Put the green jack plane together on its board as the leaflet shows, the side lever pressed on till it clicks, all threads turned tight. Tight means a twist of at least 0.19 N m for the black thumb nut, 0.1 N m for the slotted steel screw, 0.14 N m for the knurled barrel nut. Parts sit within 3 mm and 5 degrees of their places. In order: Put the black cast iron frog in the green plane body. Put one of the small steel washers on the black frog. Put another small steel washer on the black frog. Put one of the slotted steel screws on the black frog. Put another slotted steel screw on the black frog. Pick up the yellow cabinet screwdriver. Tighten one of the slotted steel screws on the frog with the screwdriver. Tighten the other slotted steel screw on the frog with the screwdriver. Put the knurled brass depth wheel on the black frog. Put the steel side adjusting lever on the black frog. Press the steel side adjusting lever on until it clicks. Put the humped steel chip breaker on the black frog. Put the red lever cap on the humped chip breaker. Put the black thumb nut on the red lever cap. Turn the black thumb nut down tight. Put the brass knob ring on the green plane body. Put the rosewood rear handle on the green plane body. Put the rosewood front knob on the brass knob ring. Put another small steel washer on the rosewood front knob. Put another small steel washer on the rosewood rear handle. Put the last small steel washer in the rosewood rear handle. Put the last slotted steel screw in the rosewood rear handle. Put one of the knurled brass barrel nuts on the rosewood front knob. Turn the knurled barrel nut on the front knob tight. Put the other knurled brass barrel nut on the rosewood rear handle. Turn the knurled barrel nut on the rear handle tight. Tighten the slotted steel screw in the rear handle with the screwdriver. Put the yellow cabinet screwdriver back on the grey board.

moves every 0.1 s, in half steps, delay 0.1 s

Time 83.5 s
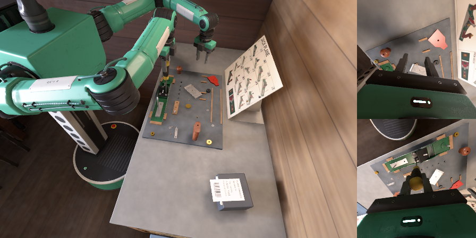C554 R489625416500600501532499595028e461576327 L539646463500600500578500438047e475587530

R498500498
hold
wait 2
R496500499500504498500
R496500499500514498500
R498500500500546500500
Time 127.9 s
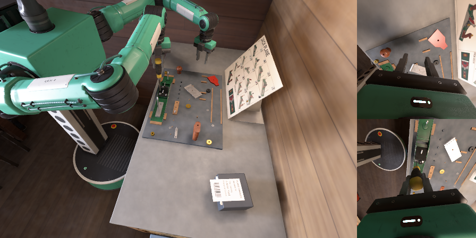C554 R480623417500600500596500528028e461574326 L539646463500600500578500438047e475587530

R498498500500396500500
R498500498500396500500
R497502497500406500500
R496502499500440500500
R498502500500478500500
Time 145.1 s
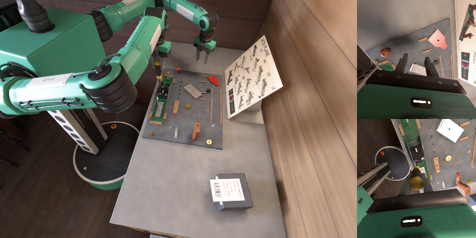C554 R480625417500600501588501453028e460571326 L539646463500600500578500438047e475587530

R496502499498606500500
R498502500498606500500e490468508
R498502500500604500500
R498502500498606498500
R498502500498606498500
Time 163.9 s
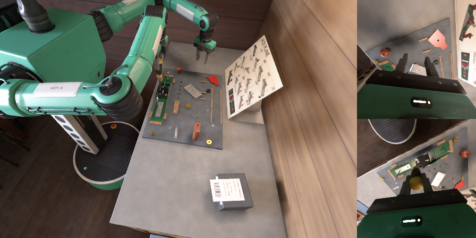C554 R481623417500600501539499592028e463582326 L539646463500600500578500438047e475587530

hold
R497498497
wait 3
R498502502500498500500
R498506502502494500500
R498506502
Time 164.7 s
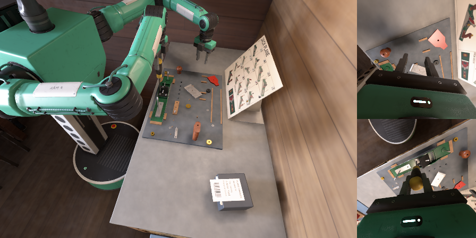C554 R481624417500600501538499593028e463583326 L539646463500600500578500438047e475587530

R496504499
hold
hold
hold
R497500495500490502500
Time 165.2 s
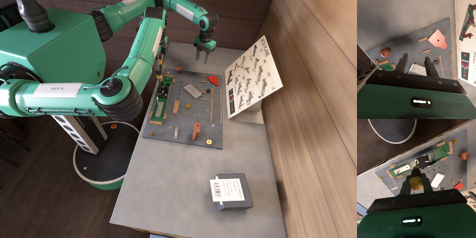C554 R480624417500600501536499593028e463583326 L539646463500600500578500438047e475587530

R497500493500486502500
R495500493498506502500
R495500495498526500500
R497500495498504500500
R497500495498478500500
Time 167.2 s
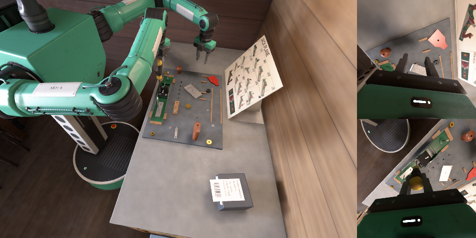C554 R480625417500600501579500562028e462581325 L539646463500600500578500438047e475587530

R496500499498602500500
R494500499498602500500
R494500499498604500500
R496502499500604500500
R496502499500604500500
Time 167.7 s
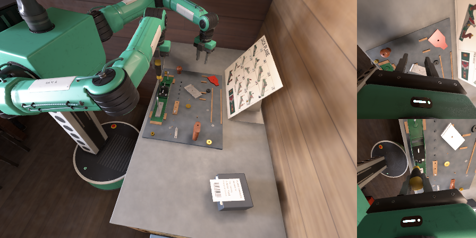C554 R480625417500600501598500479028e461576326 L539646463500600500578500438047e475587530

R496502499498604500500
R496502499498602500500e490468506
R496502499498604500500
R496502499498604500500
R498502500498602500500
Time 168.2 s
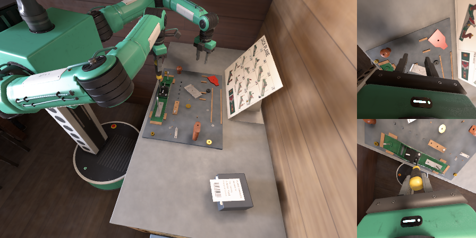C554 R480625417500600501535501406028e459568326 L539646463500600500578500438047e475587530

R498502500500604500500
R498502498500596500500
R497498497498556500500
R496492499498504500500
R497492497498452500500
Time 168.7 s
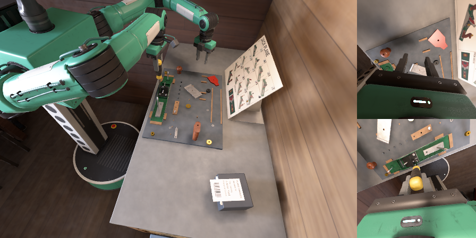C554 R480625418500600501464501407028e456561327 L539646463500600500578500438047e475587530

R497494497498414500500
R497496497500400500500
R496496499502396500500
R498498498502396500500
R498498498500396500500
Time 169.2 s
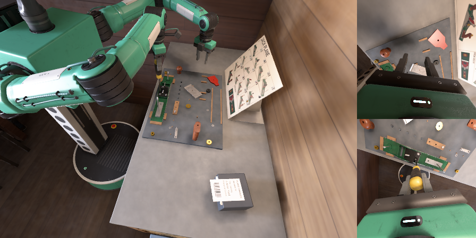C554 R480624417500600500545501411028e458567326 L539646463500600500578500438047e475587530

R498496498500396498500
R496496499500396500500
R497498497500398500500
R498498498502398500500
R500498498502396500500
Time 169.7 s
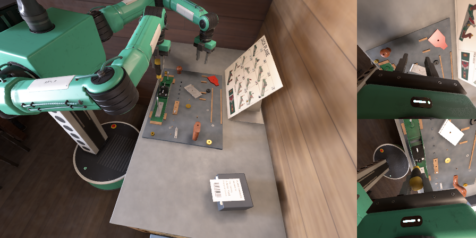C554 R480624417500600501599500488028e461575326 L539646463500600500578500438047e475587530

R498498498500396500500
R498498500500396500500
R498498500500396500500
R498500500500396498500
R498502500500402498500
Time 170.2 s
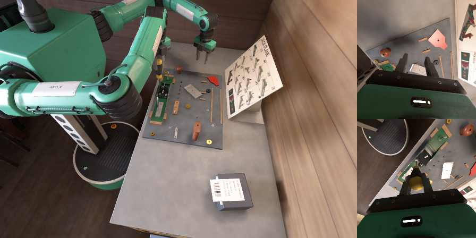C554 R480624417499600501565500576028e462581326 L539646463500600500578500438047e475587530

R496502499500440500500
R498502500500478500500
hold
hold
R497498497
hold
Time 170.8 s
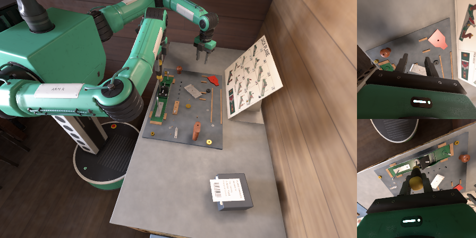C554 R481625417500600501532499595028e463584326 L539646463500600500578500438047e475587530

hold
R496500499500504500500
R496500499500514500500
R496500499500546500500
R497500497500580500500
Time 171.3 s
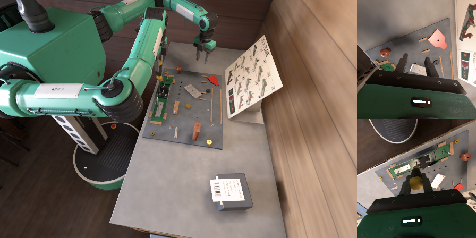C554 R480625417500600501537499593028e463584326 L539646463500600500578500438047e475587530

R497500497500598500500
R496500499500602500500
R496500499500606500500
R496500499500606500500
R496502499500604500500e494474501
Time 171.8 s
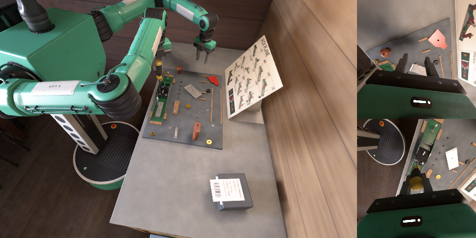C554 R480625417500600501595500530028e462580326 L539646463500600500578500438047e475587530

R496502501500604500500
R496502501500604500500
R496502501500604500500
R496502499500606500500
R496502499500606500500
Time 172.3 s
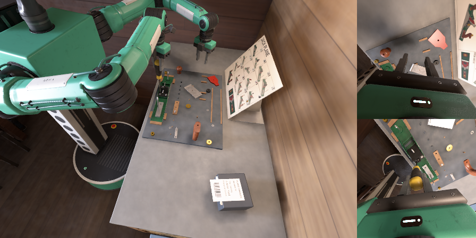C554 R480625417500600501577501436028e460573326 L539646463500600500578500438047e475587530

R496502499500606500500
R496502499500606500500
R498502500498606500500
R498502500498598500500
R498498500498556500500
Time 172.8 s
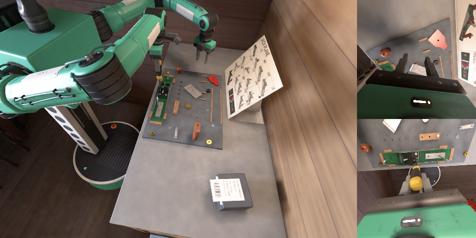C554 R480625417500600501487501401028e458565327 L539646463500600500578500438047e475587530

R496492499500504500500
R497492497500452500500
R497494497500414498500
R497496497500398498500
R497496497500396500500
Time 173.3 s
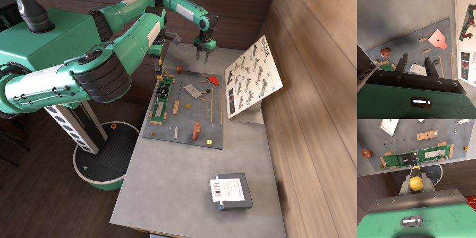C554 R480624417500600501507501400028e458567326 L539646463500600500578500438047e475587530

R496498499500398500500
R498498500500396500500
R498498498500398500500
R498498498500396500500
R497498497500396500500
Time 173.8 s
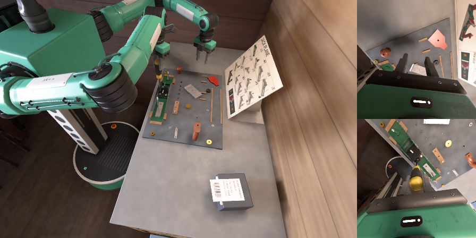C554 R480624417500600501587500451028e461575326 L539646463500600500578500438047e475587530

R498496498500398500500
R498498498500396500500
R498498500502396500500
R498498500502396500500
R498498498500396500500
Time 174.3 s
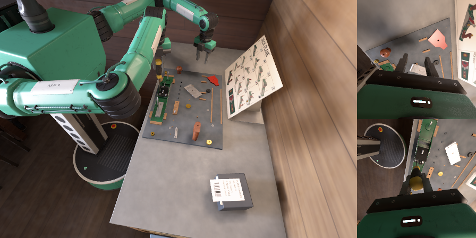C554 R480624417499600501589500546028e462581326 L539646463500600500578500438047e475587530

R498500498500396498500
R498500500500404500500
R498502500500440500500
R498504500
R497502497500496500500
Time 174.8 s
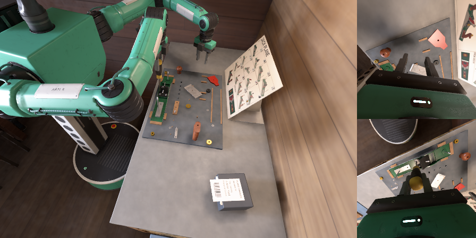C554 R481625417499600501533499594028e463585326 L539646463500600500578500438047e475587530

hold
hold
hold
R496500499500504500500
R496500499500514500500
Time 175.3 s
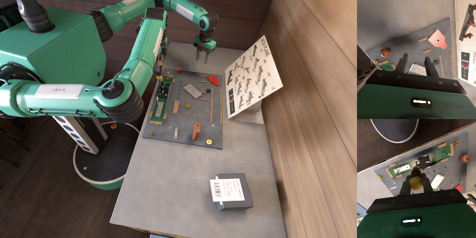C554 R480625417499600501532499595028e463585326 L539646463500600500578500438047e475587530

R497500497500546500500
R497500497500580500500
R497500497500598500500
R496500499498604500500
R496500499498606500500
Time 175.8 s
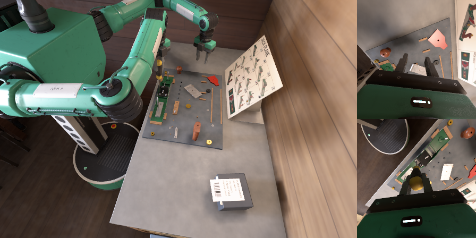C554 R480625417499600502582500557028e462582325 L539646463500600500578500438047e475587530

R496500499498604500500
R496502499498606500500
R494502499498606500500
R494502499498606500500e493474503
R496502499500604500500
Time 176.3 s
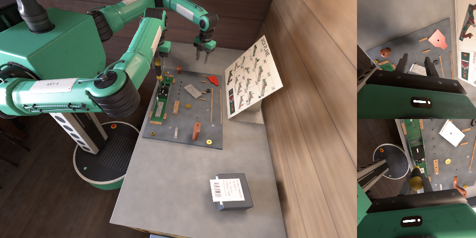C554 R480625417500600501592500461028e461575326 L539646463500600500578500438047e475587530

R496502499500604500500
R496502499498606500500
R496502499498606500500
R498502500500604500500
R498502500500606500500
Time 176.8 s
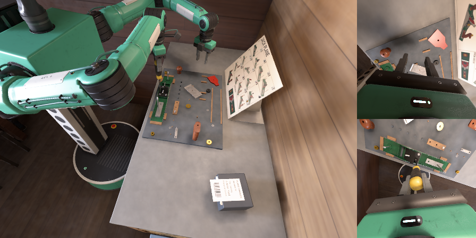C554 R480625417501600501527501404028e459570326 L539646463500600500578500438047e475587530

R498502500500598500500
R496498499500554500500
R496492499498502500500
R497492497500452500500
R497494497500414500500
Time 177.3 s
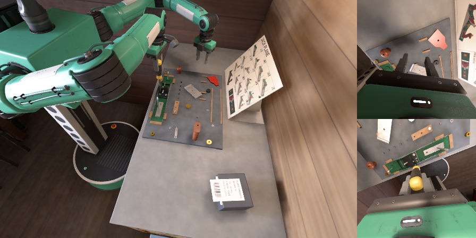C554 R480625418500600500467501406028e457565327 L539646463500600500578500438047e475587530

R497496497500400500500
R496496499500396500500
R498498498500396500500
R498498498500396500500
R498498498500396500500
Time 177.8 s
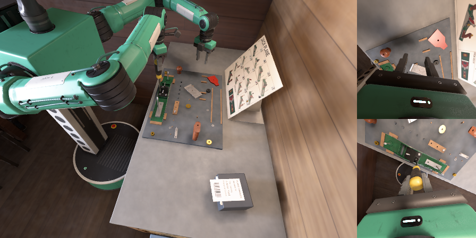C554 R480624417500600501562501421028e460573326 L539646463500600500578500438047e475587530

R496498499500396500500
R496496499500396500500
R498496498500398500500
R500498498502398500500
R498498498502396500500
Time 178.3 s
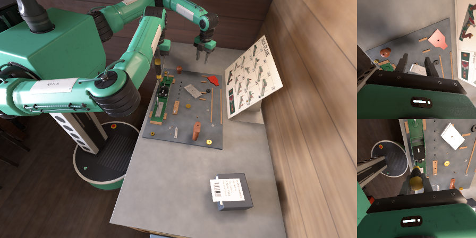C554 R480624417500600501600500507028e462580326 L539646463500600500578500438047e475587530

R498498498500394500500
R498498498500396498500
R498500500500396500500
R498500500500404500500
R498502500500440500500
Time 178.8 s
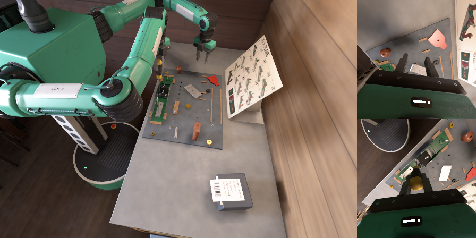C554 R480624417499600501549500587028e463585326 L539646463500600500578500438047e475587530

R497504497500480500500
hold
hold
R496498499500500500500
hold
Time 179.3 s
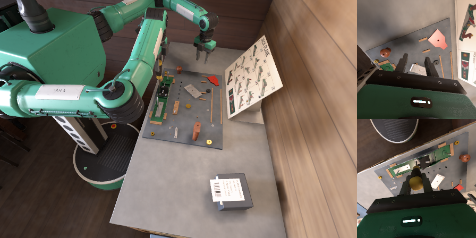C554 R480625417499600501533499595028e463586326 L539646463500600500578500438047e475587530

hold
R498500498500504500500
R498502498500514500500
R497500497500546500500
R497500497500580500500
R497500497498596500500
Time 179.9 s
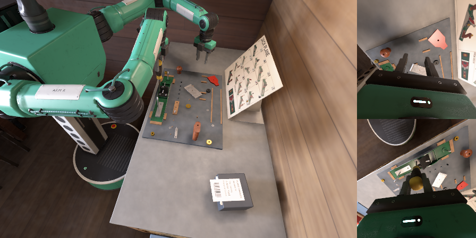C554 R480625417499600501555499584028e463585326 L539646463500600500578500438047e475587530

R496500499498602500500
R496500499498606500500
R494500499498606500500
R494502499498606500500
R494502499498606500500e495474503
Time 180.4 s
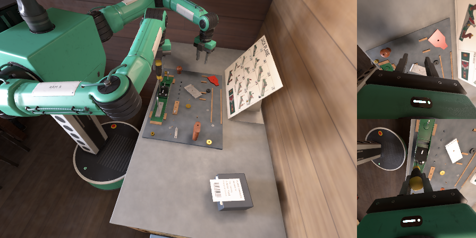C554 R480625417500600501600500500028e462579325 L539646463500600500578500438047e475587530

R496502499498604500500
R496502499498604500500
R496502499498606500500
R496502499500606500500
R496502499500604500500
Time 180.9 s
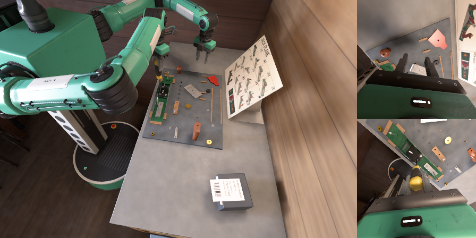C554 R480625417500600501562500422028e460574326 L539646463500600500578500438047e475587530

R496502499500604500500
R498504500500606502500
R498502500500598502500
R496498499498556500500
R496492499498504500500
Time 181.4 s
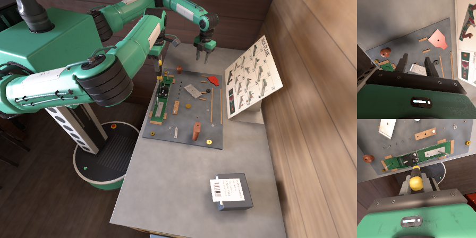C554 R480626417500600501470501405028e458567326 L539646463500600500578500438047e475587530

R497492497500452500500
R497494497500414500500
R497496497500398500500
R496496499500396500500
R496498499500398500500
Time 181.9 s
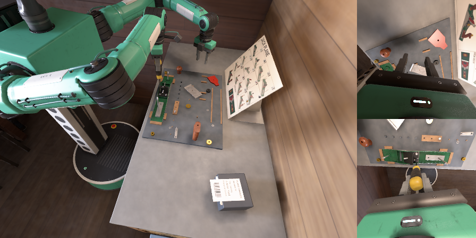C554 R480625417500600501517501402028e459570326 L539646463500600500578500438047e475587530

R497498497500396500500
R497498497500396500500
R498496498500396498500
R498498498500396500500
R498498498500396500500
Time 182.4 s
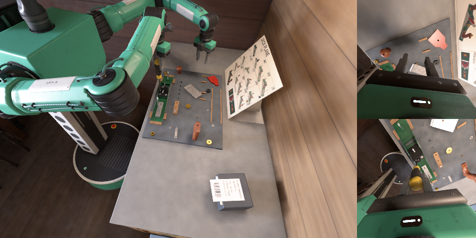C554 R480624417500600501595500469028e462578326 L539646463500600500578500438047e475587530

R500498500502396500500
R498498500502394500500
R498496498500396500500
R498498498500396500500
R498500500500396500500
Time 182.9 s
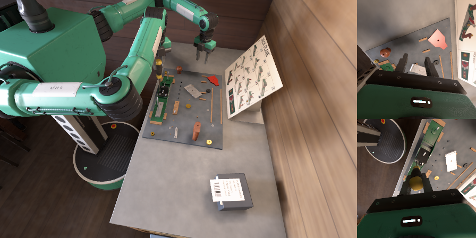C554 R480624417499600501578500563028e463584326 L539646463500600500578500438047e475587530

R498502500500404498500
R498502500500440498500
R497502497500480500500
R497502497
hold
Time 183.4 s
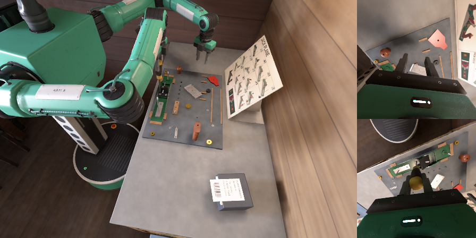C554 R480625417500600501533499595028e463586326 L539646463500600500578500438047e475587530

hold
R498494500
R496486499
hold
hold
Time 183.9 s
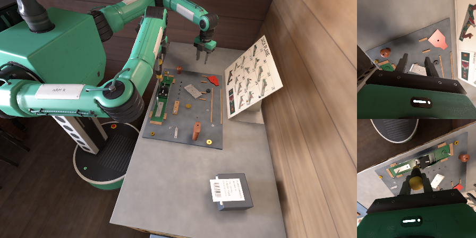C554 R480623417500600501533499594028e463585327 L539646463500600500578500438047e475587530

hold
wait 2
R498502498500496500500
R500506498500492500500
R500506498
R498504500
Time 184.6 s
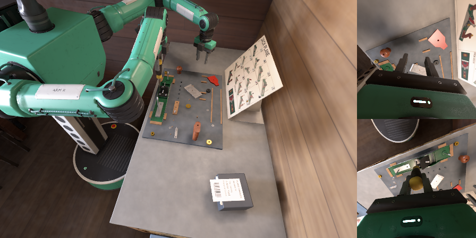C554 R481625417499600501530499596028e463586327 L539646463500600500578500438047e475587530

R496502499
hold
hold
hold
R497500497
hold
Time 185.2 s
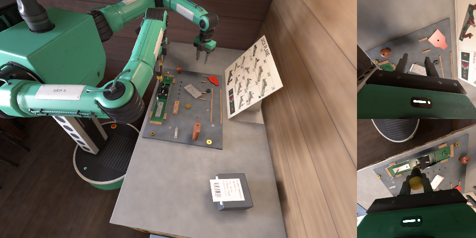C554 R481625417499600501530499596028e463586326 L539646463500600500578500438047e475587530

hold
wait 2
R498500500500504500500
R498500500500512500500
R497500497500542500500
R497500497500572498500
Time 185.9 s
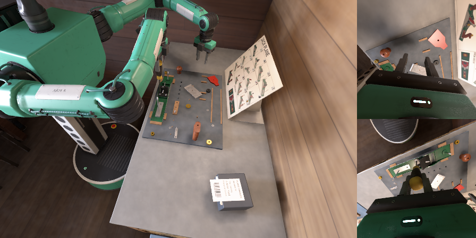C554 R481625417499600501544499590028e463586326 L539646463500600500578500438047e475587530

R497500497500588500500
R496500499500596500500
R496500499498598500500
R496500499498594498500
R496500499500572498500
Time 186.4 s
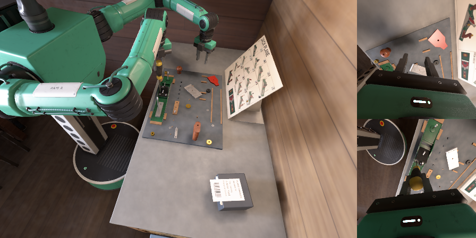C554 R480626417500600501597500524028e462582326 L539646463500600500578500438047e475587530

R496500499500552498500
R496500499500542500500
R496500499500540500500
R496500499500542500500
R496500499500540500500
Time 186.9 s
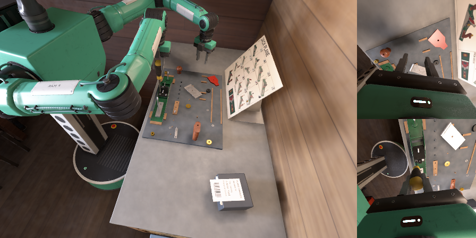C554 R480626417500600501598500480028e462580325 L539646463500600500578500438047e475587530

R496500499500540500500
R496500499498540500500
R496500499498540500500
R496500499500542500500
R497500497500542500500
